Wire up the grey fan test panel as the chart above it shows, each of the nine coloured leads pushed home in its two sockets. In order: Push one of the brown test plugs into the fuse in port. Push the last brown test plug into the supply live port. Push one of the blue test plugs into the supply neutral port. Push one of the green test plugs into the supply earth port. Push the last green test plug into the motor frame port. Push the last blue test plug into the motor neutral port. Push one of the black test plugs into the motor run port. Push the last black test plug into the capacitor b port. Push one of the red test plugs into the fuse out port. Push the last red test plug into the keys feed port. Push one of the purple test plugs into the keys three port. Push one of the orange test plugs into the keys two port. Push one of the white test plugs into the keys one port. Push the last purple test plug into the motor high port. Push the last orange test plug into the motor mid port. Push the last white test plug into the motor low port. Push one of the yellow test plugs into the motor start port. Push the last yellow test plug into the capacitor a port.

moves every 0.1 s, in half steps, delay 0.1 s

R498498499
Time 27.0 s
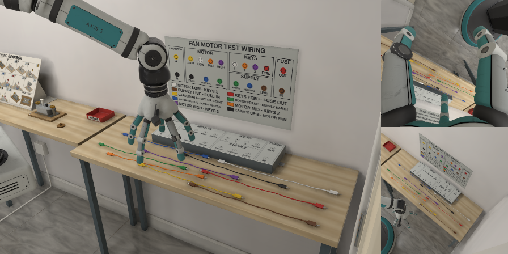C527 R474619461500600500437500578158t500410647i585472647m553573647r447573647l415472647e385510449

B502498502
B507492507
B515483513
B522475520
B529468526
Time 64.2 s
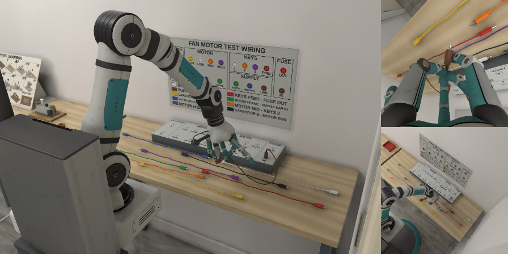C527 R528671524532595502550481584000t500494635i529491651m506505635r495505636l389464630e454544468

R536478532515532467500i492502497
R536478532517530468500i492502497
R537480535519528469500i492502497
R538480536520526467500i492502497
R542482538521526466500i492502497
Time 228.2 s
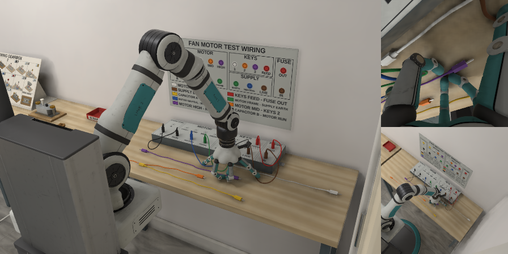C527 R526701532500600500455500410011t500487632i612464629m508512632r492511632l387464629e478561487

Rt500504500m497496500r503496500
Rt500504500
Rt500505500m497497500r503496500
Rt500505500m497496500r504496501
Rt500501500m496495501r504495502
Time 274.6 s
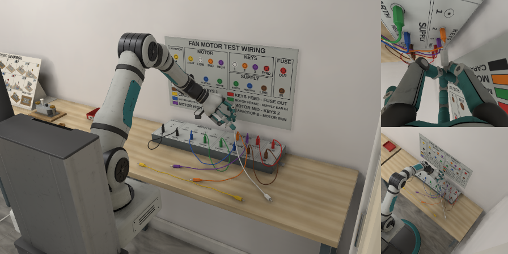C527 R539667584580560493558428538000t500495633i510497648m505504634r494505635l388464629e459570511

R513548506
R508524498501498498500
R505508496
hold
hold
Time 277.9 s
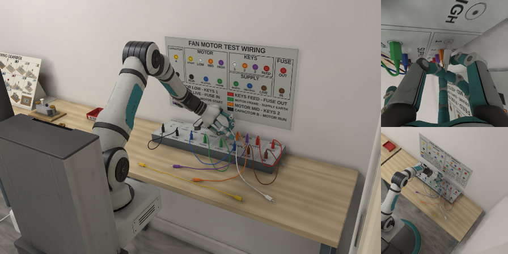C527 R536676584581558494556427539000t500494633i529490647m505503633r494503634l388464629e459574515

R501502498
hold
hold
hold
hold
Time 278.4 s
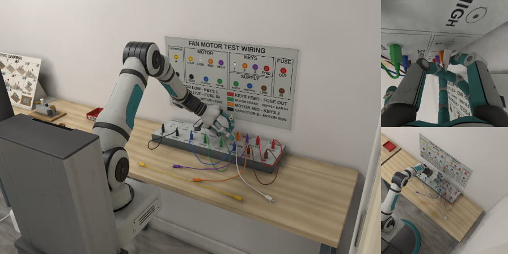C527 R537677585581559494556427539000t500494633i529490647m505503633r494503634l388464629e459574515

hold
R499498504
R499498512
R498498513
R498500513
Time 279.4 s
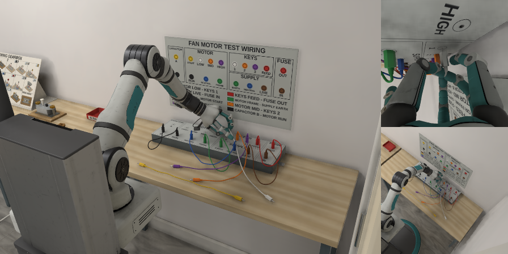C527 R536679588581559494556427539000t500494633i529490647m505503633r494504634l388464629e459578517

R502516497
R501514496
R501512496
R499510497
R501508498
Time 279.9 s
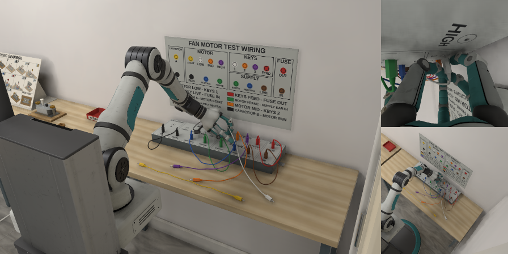C527 R536682587581559494556427539000t500495633i529490647m505503633r495502634l388464629e460579518

hold
Rm488487485
Ri501499500
R499500497i503498501
Rt500503495i547483504m498501498r504500496l501500502
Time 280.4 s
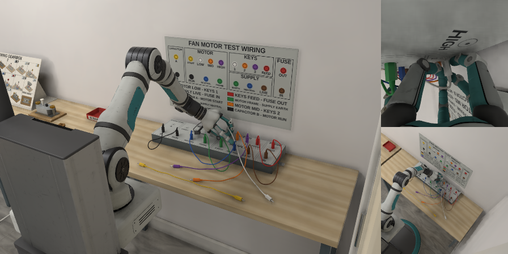C527 R536683587581559494556427539000t500494633i528492646m505503633r494502634l388464629e460579518

R498498499t500494500i595468471m501507500r499507499
R498498499t500491499i597466461m503509499r497510499l499500500
R498508499t500489500i584462451m504510500r497510499
R497514498493500503500t500493500i552466444
R489510505494498505500t500497500i547467446m502503501r499503500
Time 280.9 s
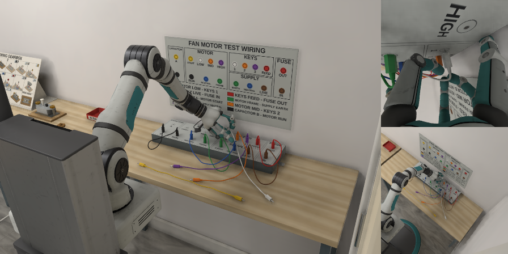C527 R537679586581559493557426535018t500483632i593484645m509514632r491514632l387463629e460578517

R482502509493496510500
R470486511493492522500i542470448
R463472511495488533500t500501500i538473451m500499500r500499500
R477474501491480538500i519483463
R499480494489468538500i509492482
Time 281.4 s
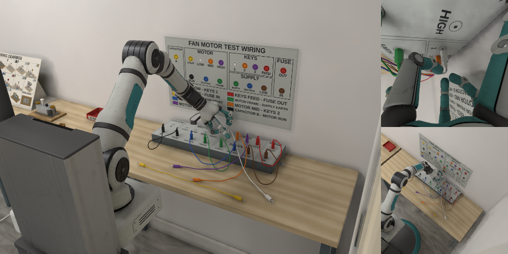C527 R531675589567574496569440540017t500483632i621456618m510514633r490514633l387463629e459571512

R509484494491462538500i498504504
R509488497495460540500i494508510
R508492498496458538500i493508510
R510498500501456534500
R510500500504458534500
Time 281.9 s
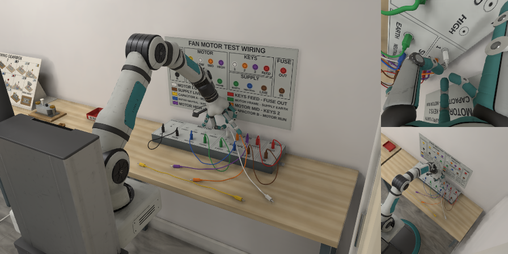C527 R533674589537592512564466569017t500484632i612463629m510513633r490513633l387463629e466566504

R508502498505458532500
R507506497508460527500
R506504499508474517500
R501500498
hold
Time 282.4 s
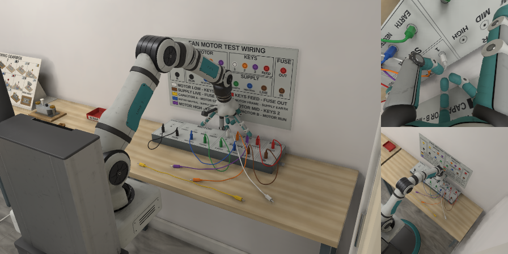C527 R534675589514596523550474583017t500484632i610464631m510513633r490513633l387463629e472568501

hold
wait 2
R498500499t500503500i502499498m498497500r502497500
R498502499t500505500m497496500r503496500
R496502499m497496500r503496500
R496502499t500505500m497496500r503496500
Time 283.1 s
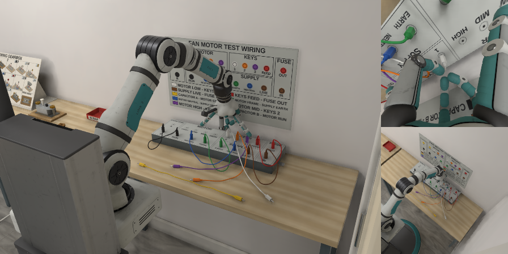C527 R533676589514596523550474583008t500488632i611463631m507510633r493510633l387463629e472568501

Rt500505501i502500498m497496500r503496500
R499504497t500505501m496495500r503496500
R499510497t500505500m495495501r505495501
R501516498t500503498m496497497r503497497l501500500
R502518497t500509492i500500499m492492491r508492491l503501502
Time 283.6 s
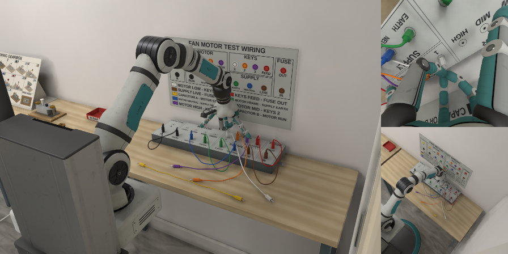C527 R533678590514596523550473583000t500494633i610464632m506505635r494506634l388464630e473568502

R503522495t500515486i498501502m489488486r511488486l505502505
R502526497t500517484i496501504m487485484r513485484l506502505
R499528497i495501504l506502505
R498530496i495502504l508503507
R498534496i495502503l505502504
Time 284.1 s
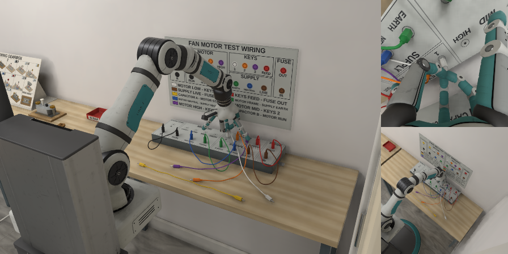C527 R534680590514596524550472582000t500495632i603466637m506505634r494506634l397466638e473570503

hold
R498534496496498502500i497501502
Ri494502504
Rl502501501
Ri496501502
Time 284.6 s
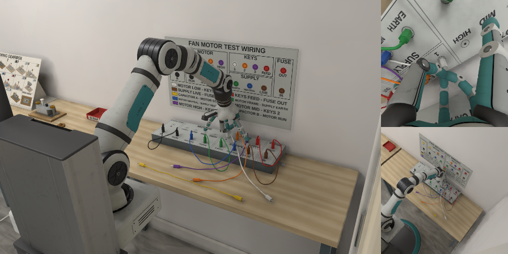C527 R533680590514596524549472583000t500495632i595469643m506505633r494506633l400467639e474570503

Rl502501501
Ri499500500l504502503
Ri498501501l506502504
R499534494i497501501l505502503
R498528496i497501501l502501501
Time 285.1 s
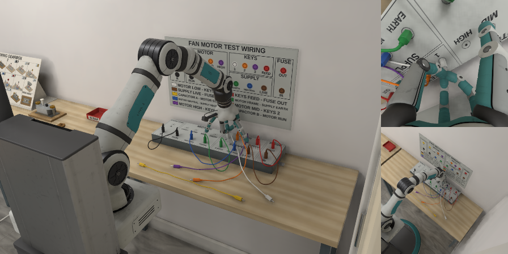C527 R534681590514596524549473583000t500495632i591470644m506504633r494506634l405468642e474570503

R498530496i497501501l501501501
Rl502501501
Rl502501501
Rl501501500
Rl502501501
Rl503501501
R496520495t500514487i502499499m488488487r511486486l501501500
R496504495t500504494i510497495m494496493r505494492l492498495
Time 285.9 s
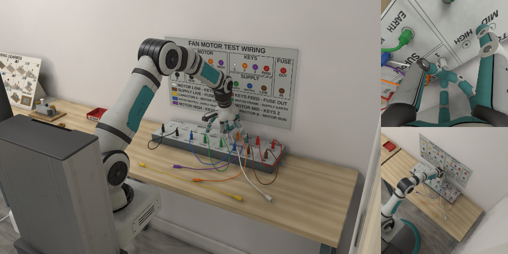C527 R534681589514596523549473583000t500495632i590471645m506505633r494506634l407469643e474570503

R497490498t500493499i516495490m501505498r499503497l487496492
R497480498t500489501i517494489m503508499r496506499l487496491
R497460498t500488502i514495489m504509500r496508500l488496491
R498438496497500501500t500494502i509497493m503505501r497505501l492497493
R501424496492500504500t500499501r499502501
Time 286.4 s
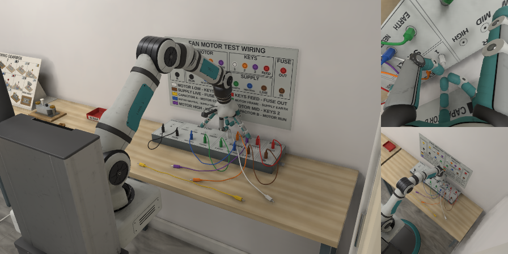C527 R533673589513597522549475583017t500483632i610464632m509513632r490513632l389464631e472567501

R501416496490500508500i504499496
R494434491490500508500i503499497l499500499
R481472482489496505500
R462506467487492505500
R438520448486488507500
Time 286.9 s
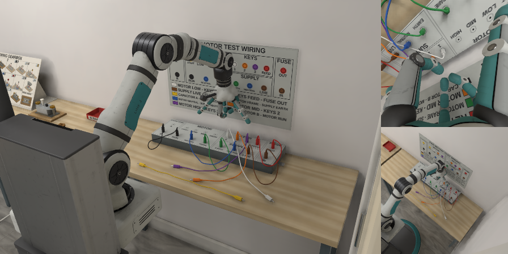C527 R529661585507599512548486587017t500484633i611464631m510513632r490513633l387463629e470564499

R421526434488484507500
R413528426491482503500
R410530422492480504500
R410530422492480504500
R411534425493482503500
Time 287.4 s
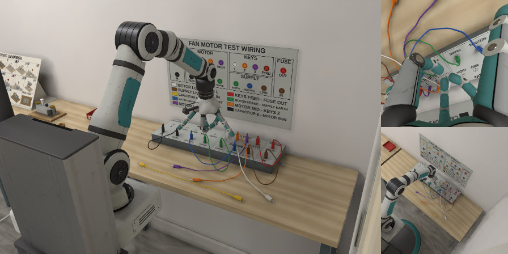C527 R503670563502600503531496595017t500484633i611464630m510513632r490513633l387463629e459553489

R414538427495482504500
R424548434495486504500
R440564447496490502500
R457568464
R477556477499498502500
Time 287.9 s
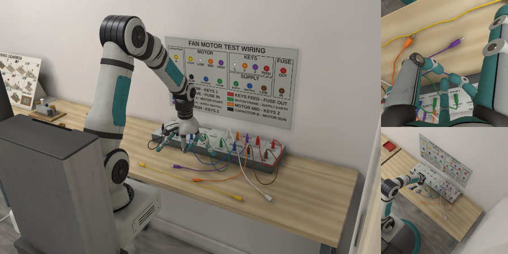C527 R487684550501600500522499598017t500484633i611464630m510513632r490513633l387463629e454550485

R489534488
hold
R499500497
hold
hold
R501524498500504500500
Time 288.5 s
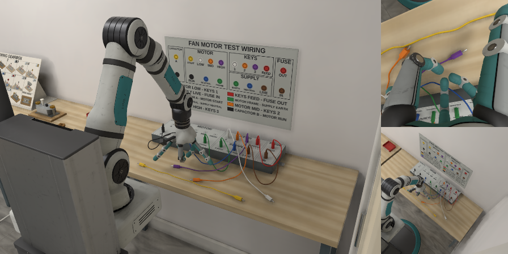C527 R485689549500600500522500598017t500484633i611464630m510513632r490513633l387463629e454551487

R499546497500506500500
R498550496500508500500
R499538494503508499500
R501528496
R499518497500502500500
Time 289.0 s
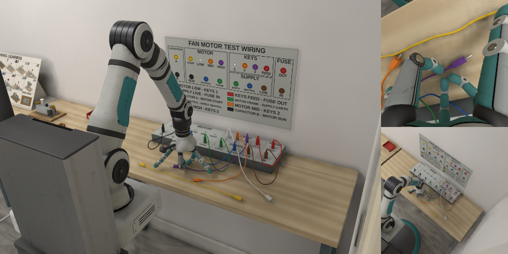C527 R485699548500600501527499596017t500484633i611464630m510513632r490513633l387463629e458555494

R499510497
hold
hold
Rt500503500m498498500r502497500
Rt500505500i501500499m497496500r503496500
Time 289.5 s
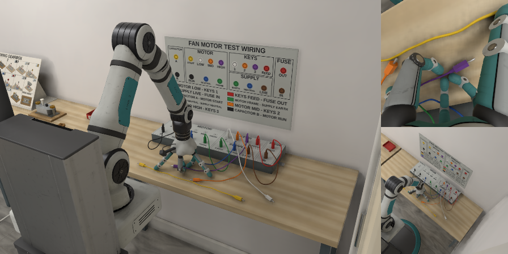C527 R485701548500600500528500596015t500485632i612463630m510513632r491513633l387463629e458556495

Rt500505500r503496500
Rt500505500m497496500r503496500
Rt500505500m497496500r503496500
Rt500505500m497496500r503496500
Rt500505500m496496501r504495501
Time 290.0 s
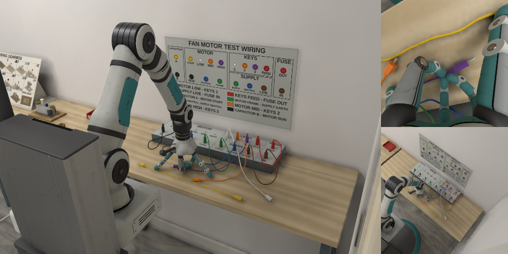C527 R485701548500600500528500596003t500492633i611464631m507508633r494507633l387463629e458556494

Rt500506499m495495501r505495501
Rt500502498m497497499r502499498
Rt500510492i501500499m494493492r507493493l502501502
Rt500516485i498501502m490488486r511488487l505502505
Rt500520481i495502504m488485483r513484483l506502505
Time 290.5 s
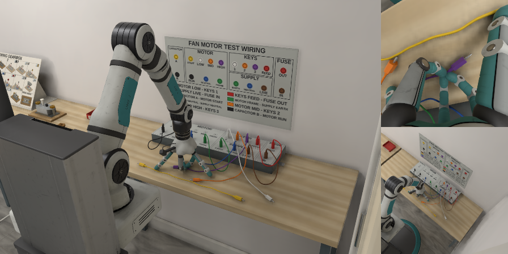C527 R485701548500600500528500596000t500495633i609465633m505506634r495505634l390464632e458556494

R501498496i494502505l506502505
R501490496t500517483i494502505r512486485l506502505
R502478497i494502505l506502505
R504462498i495501504l506502504
R507448497l506502504
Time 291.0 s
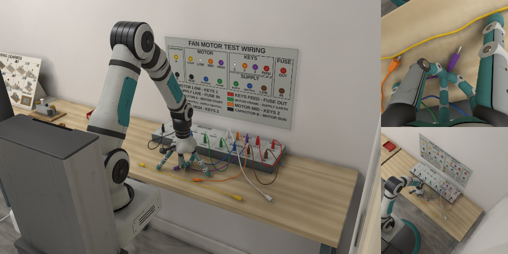C527 R486697548500600500528500596000t500495633i602467639m505506634r495504633l398467638e457554492

R509436494l506502504
R509446494l507502504
R505474496
hold
Rl503501501
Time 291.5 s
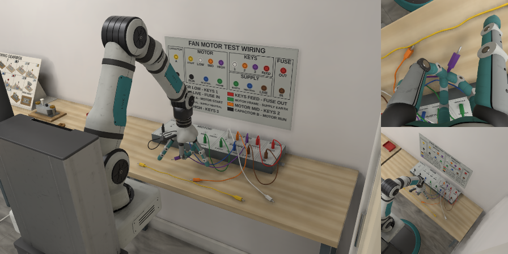C527 R487687548500600500528500596000t500495633i600467640m505506634r495504633l407470643e454550486

Rl503501501
Ri505499496l495498496
Ri498501501l488496493
Ri491503505l486496491
Ri485505509l488496491
Ri484505508l491497492
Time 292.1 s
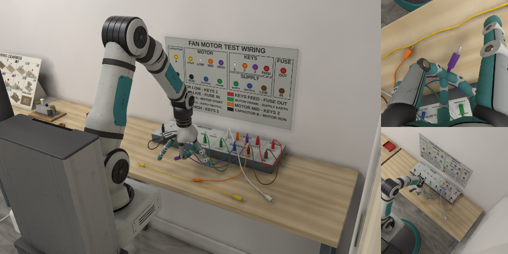C527 R487687548500600500528500596000t500495633i596469642m505506634r495504633l397467637e454550486

Ri484505507l493498494
Ri484505506
Ri483505505
Ri483505504
Ri483506503
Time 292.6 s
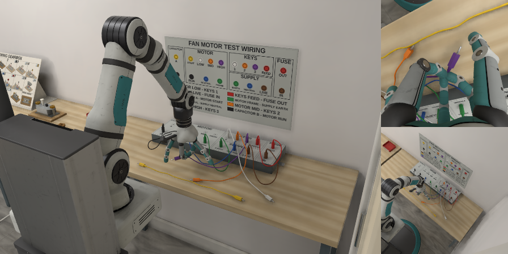C527 R487687548500600500528500596000t500495633i571477652m505506634r495504633l389464630e454550486

Ri483506502
Ri483506501
Ri483505500
R502496497i483505499
R506486502500506500500i483505498
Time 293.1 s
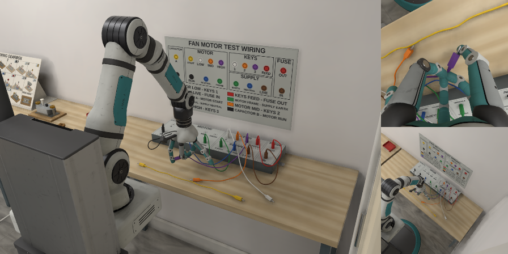C527 R487687548500600500528500596000t500495633i546485655m505506634r495504633l389464630e454550485

R510474510501514498500i484506497
R520458521500526493500i484506497
R527446531499538487500i485505496
R535448541500544476500i488504498
R541458547501544467500i490503499
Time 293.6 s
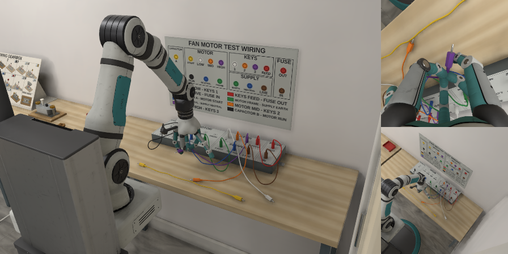C527 R492677553507600499549497587000t500495633i527492651m506506634r495504633l389464630e452549484

R544466552504544459500i492502499
R545470555504544455500i491501498
R545470555508542452500i490501497
R545472555512540450500i492501498
R547476556514536451500
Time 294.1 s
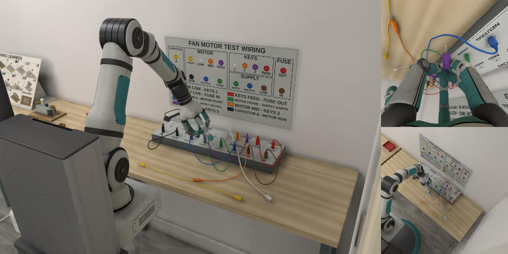C527 R505668568544589493573469561000t500495633i515495650m506506634r495505633l389464630e450554495

R550478558515532452500
R554486566514526454500
R557498573512518457500
R553520565508510467500
R546540550505506475500
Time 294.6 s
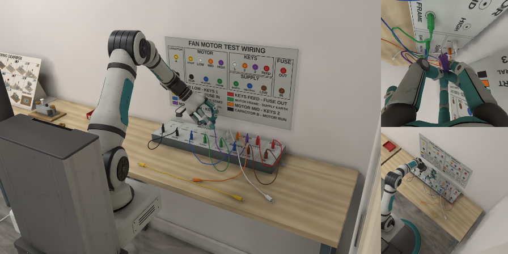C527 R520665587574566488565434537000t500497631i513495649m506506634r495505634l389464630e452569513

R534548528501502484500
R520544509500500493500
R510526500
hold
R501502496
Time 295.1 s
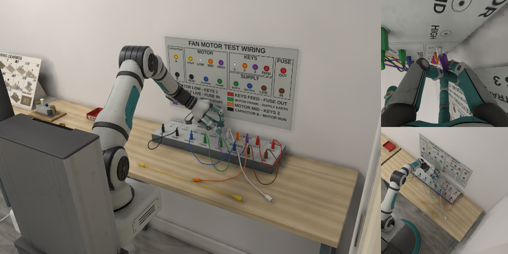C527 R527674593580559488559427535000t500497631i513495649m506506634r495506634l389464630e454579519

hold
hold
hold
Ri507497500
hold
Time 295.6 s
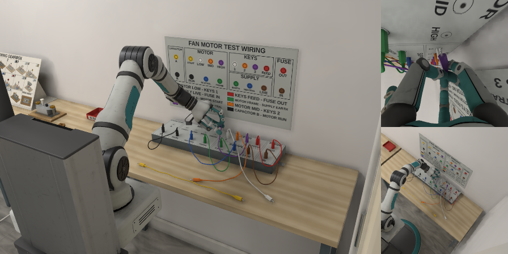C527 R527675592580559488559427535000t500497631i514495649m506506634r495505634l389464630e454579519

hold
Ri507497500
Ri508497501
Ri505499501
Ri503500500
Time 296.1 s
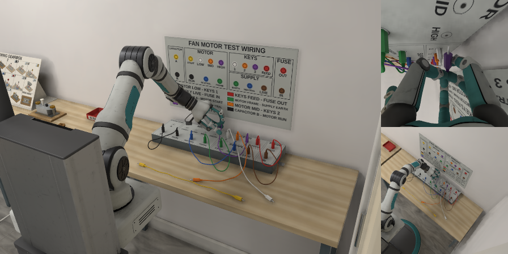C527 R527675592580559488559427535000t500497632i525491650m506506634r495506634l389464630e454579519

Ri503500498
Ri504499499
Rt500517483i503499498
hold
hold
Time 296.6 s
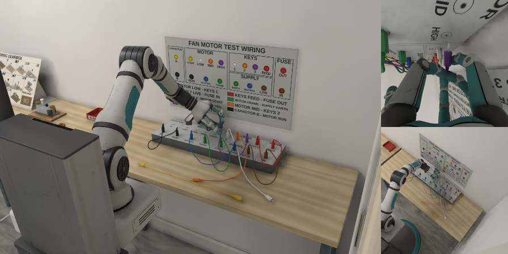C527 R527675592580559488559427535000t500495633i528491647m506505634r495505634l389464630e454579519

R499506497
R499516497
R501516496
R501508496
R499504497
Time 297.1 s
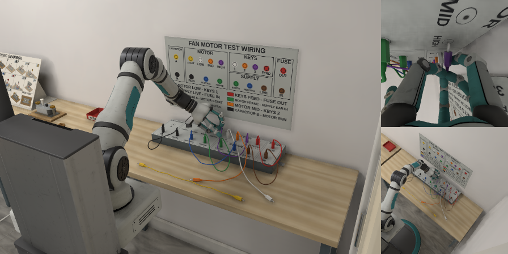C527 R526678592580559488559427535000t500495633i529490647m506505634r495505634l389464630e455580520

hold
R501500498
hold
hold
hold
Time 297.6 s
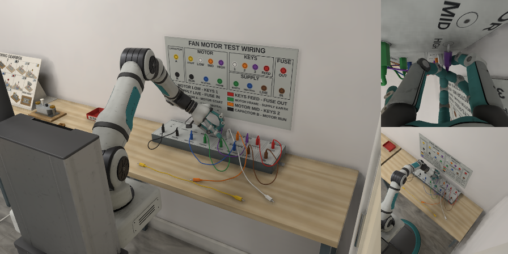C527 R526678592580559488559427535000t500495633i529490647m506505634r495505634l389464630e455581521

R493496503
R487492505
R483492508
R483494508
R484496509
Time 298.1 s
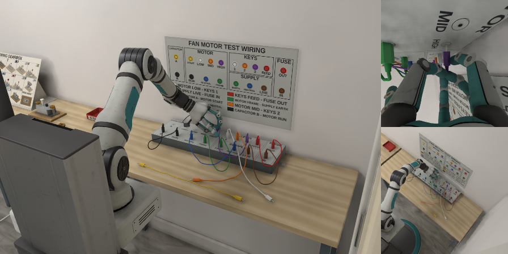C527 R523677594580559488559427535000t500495633i529490647m506505634r495505634l389464630e453581521

R484498509
R491502503
R497508498
R501514496
R501518496
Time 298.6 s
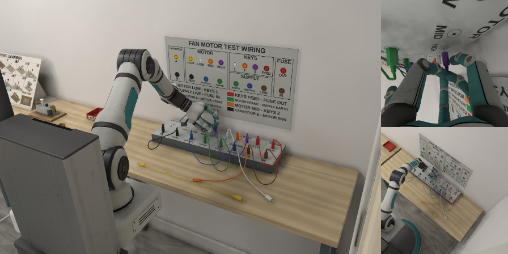C527 R521679595580559488559427535000t500495633i529490647m506505634r495505634l389464630e452582522

R501518496
R501518496
R502518494
R503520495
R503516495
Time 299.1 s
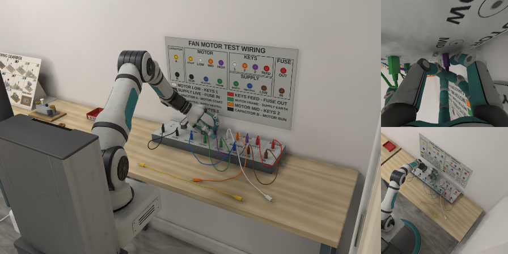C527 R521681595580559488559427535000t500495633i529490647m506506634r495506634l389464630e452583523

R503518495
R503518495
R503518495
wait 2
R503510495t500495500i568478494m500501499r500501499l498499499
R503502495t500490499i578475487m502504498r498504498
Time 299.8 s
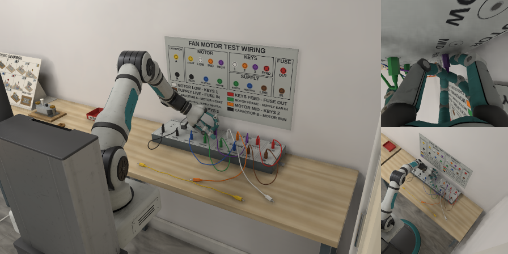C527 R521681595580559488559427534000t500495632i540488651m506507634r495506634l388464629e452583523

R501498496t500485500i572476479m504507498r495508498
R498502496t500487500i559471473m505508498r495509499l501500501
R494502498497500505500t500496500i545470474m503505499r497505500
R491494499496498509500t500502500i531474470m501501501r499501501
R480478501498496521500i531474468
